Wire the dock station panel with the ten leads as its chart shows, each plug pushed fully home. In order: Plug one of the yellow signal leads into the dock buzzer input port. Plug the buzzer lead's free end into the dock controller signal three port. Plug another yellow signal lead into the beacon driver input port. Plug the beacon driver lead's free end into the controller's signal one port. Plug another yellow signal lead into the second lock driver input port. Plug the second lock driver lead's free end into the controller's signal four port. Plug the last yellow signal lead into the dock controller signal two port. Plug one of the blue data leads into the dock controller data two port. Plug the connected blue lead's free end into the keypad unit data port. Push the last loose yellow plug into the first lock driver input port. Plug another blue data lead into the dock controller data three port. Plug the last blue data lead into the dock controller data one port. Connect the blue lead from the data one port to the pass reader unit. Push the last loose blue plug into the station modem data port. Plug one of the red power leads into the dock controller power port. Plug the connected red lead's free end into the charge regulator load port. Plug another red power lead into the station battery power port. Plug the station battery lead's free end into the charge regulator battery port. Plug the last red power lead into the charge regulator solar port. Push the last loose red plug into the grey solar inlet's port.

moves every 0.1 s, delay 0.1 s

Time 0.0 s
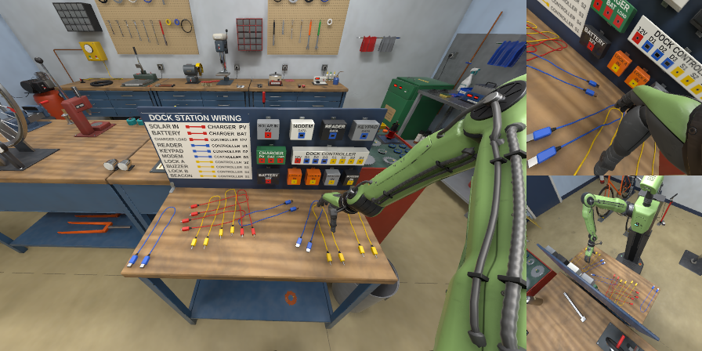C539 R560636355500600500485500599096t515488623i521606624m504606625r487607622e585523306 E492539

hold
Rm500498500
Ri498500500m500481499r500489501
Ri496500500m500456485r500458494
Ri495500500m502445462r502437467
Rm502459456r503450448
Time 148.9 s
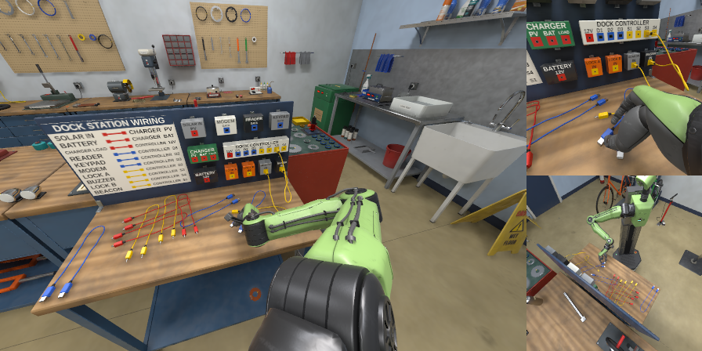C535 R475637368444578528536492593013t515527625i516567626m506543574r490540566e564586334 E440536

R507500516501502502500t500499500
R508503521499506506500
R509508524497510510500
R509510519497510510500i500501499
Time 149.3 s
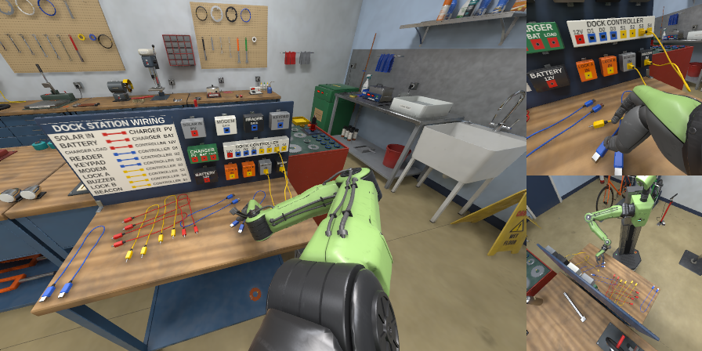C535 R478638375442575532541494591016t515525625i515568626m506544574r490540566e561573340 E440536

R508509511497509508500
R504505505
R501501501
R500500499500500500500
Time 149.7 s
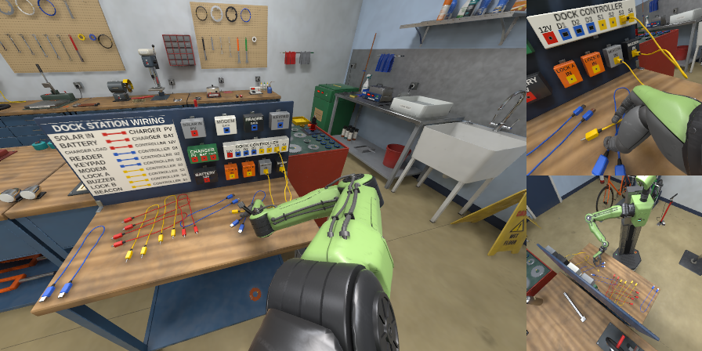C535 R481642382437569536552503585016t515525625i515569625m506544574r490540566e563578337 E440536

hold
hold
R492501506501500500500
R483503513501500501500
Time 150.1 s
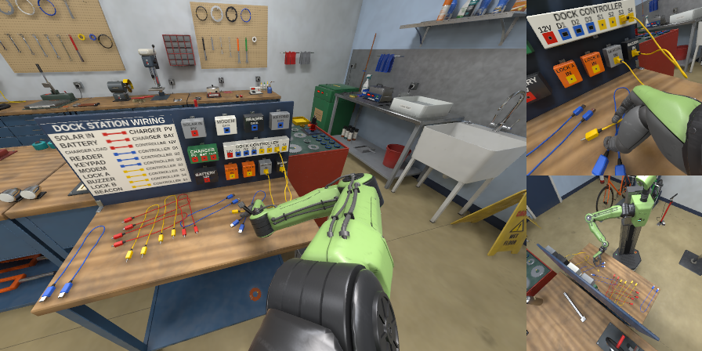C535 R481642381437569536552503585016t515525625i515569625m506544574r490540566e563577338 E440536

R478507516
R478509516500499500500
R482510512499499500500
R489510507
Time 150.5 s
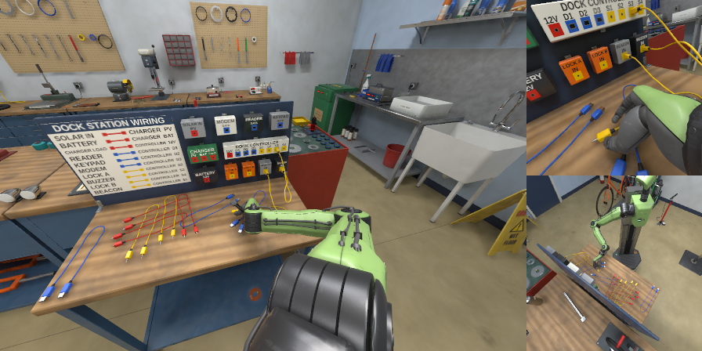C535 R472645387437569536552503585016t515525625i515569625m506544574r490540566e560602328 E440536

R496508504499500500500
R500505502
hold
hold
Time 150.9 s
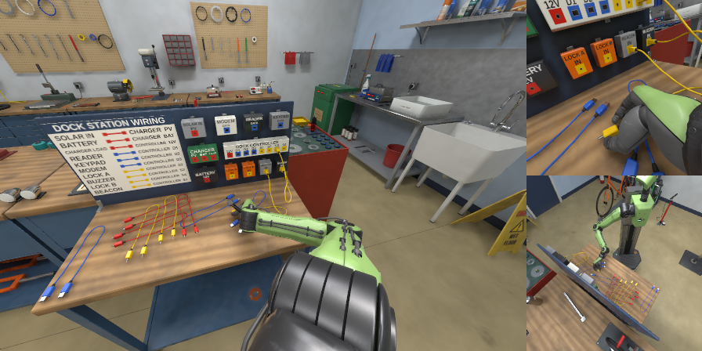C535 R470649389437570534552505585016t515525625i515569625m506544574r490540566e556609325 E440536

hold
R500500499500500500500t500504499i500498500
Rt501516496i501487497m500500498r500501498
R500499499t500504499i500498499m501500500r500501500
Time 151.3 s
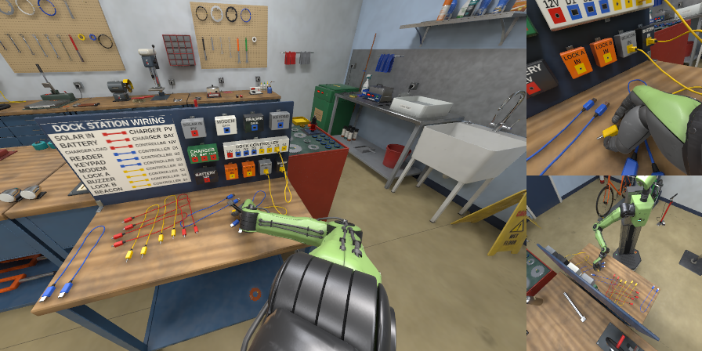C535 R470649389437570534552505586016t515526624i515568625m506544574r490540566e556609325 E440536

Rt502514496i502487496m500500498r500500498
R501499500t501509498i501491498m500500497r500500497
R502498500t501511497i501489497
R507494499501501500500i501491498m500500497r500500497
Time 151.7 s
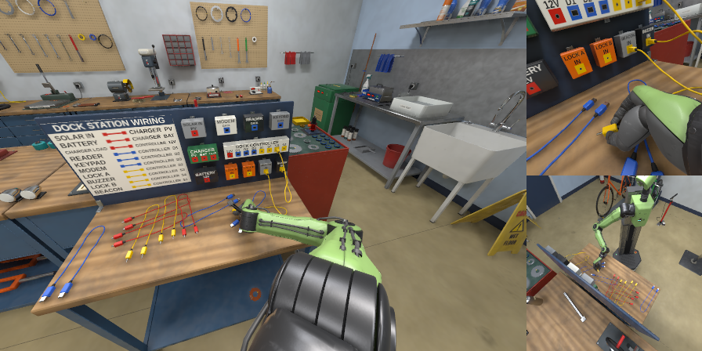C535 R470649389437569534552505585003t516535623i516561624m506544572r490541564e556608325 E440536

R513490499502501500500t500506499i501494499m500500497r500500497
R516484495503500500500t500504500i500497500m500500497
R514480490503497499500t500502500i500498500m500500497r500501497
R503480486504492494500i500498500m500500497
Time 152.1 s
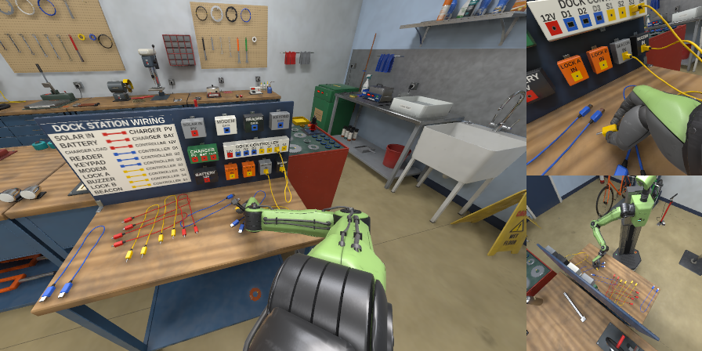C535 R475644388437568537552502585003t515534623i516561624m507544568r490541560e562597330 E440536

R494483484505487488500t500502500i500498500m500501499r500501499
R495490487505485485500t500499500i500500499m500500502r500500502
R501497493504486485500t500494500i500504500m500500505r500499505e483444524
R507504501502493489500t500492500i500506500m500500504r500498507e479451521
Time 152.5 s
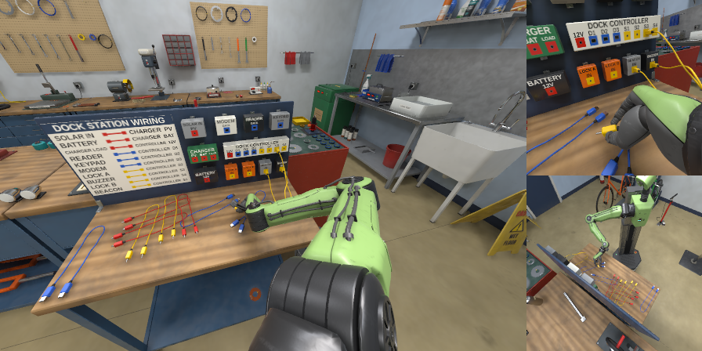C535 R475637383442575532537489592005t515534624i515562625m507544566r490542559e562577339 E440536

R510509507500499494500t500493501r500499505e489480508
R508508506m500500502r500500503e500499500
Rt500498500e501502499
Rm499500502
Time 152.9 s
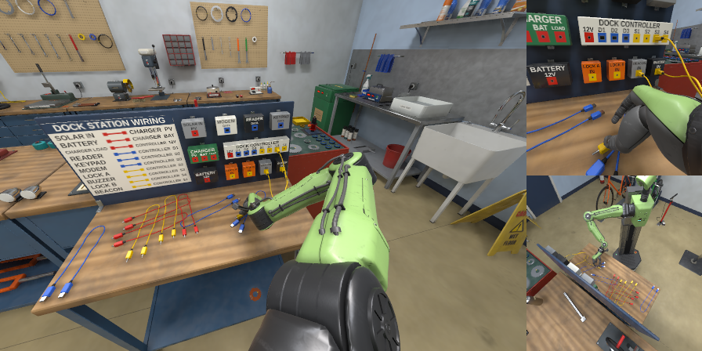C535 R479640384448580530530484594015t515526625i515568625m507544570r490540565e557566343 E440536

Rm499500502
R500499499500501500500m500500502
R501495497502503500500m500500502e497497502
R503490494503504500500e498497502
